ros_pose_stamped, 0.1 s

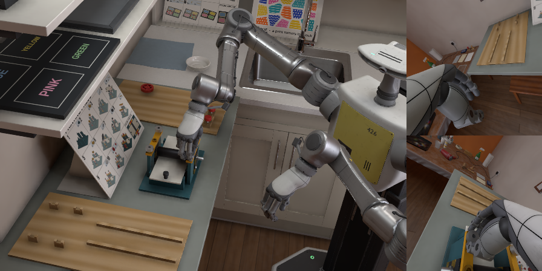R 573 -323 142, -2 -1 -100, 89 46 -2, 18, tips 16 36 133, 26 70 135, 6 70 134, -11 44 68. L 526 58 183, 0 -1 -100, -100 2 0, 30, tips 15 -28 134, 25 -74 135, 7 -73 135, -11 -74 131. Base. Camera 1345 787 1235, -48 -64 -60, -83 56 6
right_pose: {position: {x: 0.5726, y: -0.3229, z: 0.1423}, orientation: {x: -0.519, y: -0.855, z: 0.011, w: 0.006}}
right_gripper: {position: 0.0182}
right_thumb: {thumb_x: 0.0162, thumb_y: 0.0356, thumb_z: 0.1331}
right_index: {index_x: 0.0262, index_y: 0.0705, index_z: 0.1353}
right_middle: {middle_x: 0.0062, middle_y: 0.0697, middle_z: 0.1343}
right_ring: {ring_x: -0.0106, ring_y: 0.0437, ring_z: 0.0678}
left_pose: {position: {x: 0.5260, y: 0.0579, z: 0.1831}, orientation: {x: 0.698, y: -0.716, z: 0.002, w: 0.002}}
left_gripper: {position: 0.0295}
left_thumb: {thumb_x: 0.0148, thumb_y: -0.0277, thumb_z: 0.1341}
left_index: {index_x: 0.0254, index_y: -0.0737, index_z: 0.1355}
left_middle: {middle_x: 0.0070, middle_y: -0.0733, middle_z: 0.1351}
left_ring: {ring_x: -0.0112, ring_y: -0.0740, ring_z: 0.1313}
base: {forward: 0.0000, left: 0.0000, turn_left: 0.000}

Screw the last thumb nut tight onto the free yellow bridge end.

right_pose: {position: {x: 0.5740, y: -0.3219, z: 0.1431}, orientation: {x: -0.679, y: -0.734, z: 0.005, w: 0.001}}
right_gripper: {position: 0.0034}
right_thumb: {thumb_x: 0.0179, thumb_y: 0.0541, thumb_z: 0.1266}
right_index: {index_x: 0.0240, index_y: 0.0601, index_z: 0.1324}
right_middle: {middle_x: 0.0061, middle_y: 0.0613, middle_z: 0.1313}
right_ring: {ring_x: -0.0106, ring_y: 0.0437, ring_z: 0.0648}
left_pose: {position: {x: 0.5262, y: 0.0577, z: 0.1831}, orientation: {x: 0.698, y: -0.716, z: 0.002, w: 0.002}}
left_thumb: {thumb_x: 0.0147, thumb_y: -0.0278, thumb_z: 0.1341}
left_index: {index_x: 0.0247, index_y: -0.0744, index_z: 0.1355}
left_middle: {middle_x: 0.0070, middle_y: -0.0726, middle_z: 0.1352}
left_ring: {ring_x: -0.0111, ring_y: -0.0740, ring_z: 0.1312}
